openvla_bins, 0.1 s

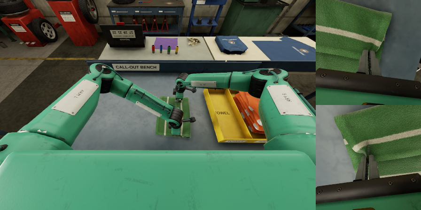R 153 -39 829, -1 56 83, -11 83 -55, 4. L 126 170 690, 20 54 82, -11 84 -53, 3. Base. Head 0 56. Camera 1496, 0 -56 -83

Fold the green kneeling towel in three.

128 128 128 128 129 128 93 128 128 128 129 128 128 94 128 128 128 128 128
